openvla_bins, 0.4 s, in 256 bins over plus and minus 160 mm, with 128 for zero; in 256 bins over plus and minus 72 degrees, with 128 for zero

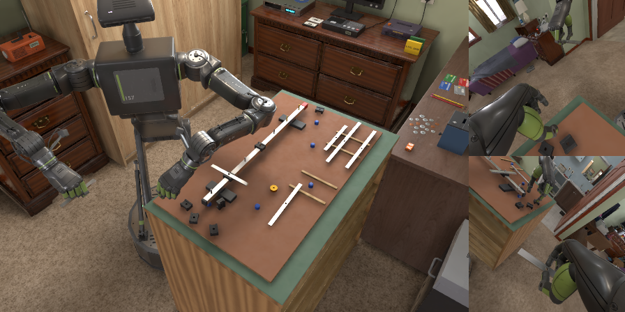R -513 129 1225, 3 72 69, 87 33 -38, 3, tips 18 33 106, 18 58 108, 6 45 63, -10 42 56, -22 42 51. L -211 119 1233, -12 62 78, 79 -42 46, 28, tips 15 -17 125, 15 -77 125, 6 -44 74, -10 -40 66, -21 -39 59. Base. Camera 1926, -3 -72 -70

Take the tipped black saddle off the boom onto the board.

64 103 140 130 155 154 0 128 128 128 128 128 128 128 128 128 128 128 128 128 128 128 176 132 138 146 118 136 63 128 132 129 127 126 129 127 128 129 127 127 129 128 128 129 128 128 128
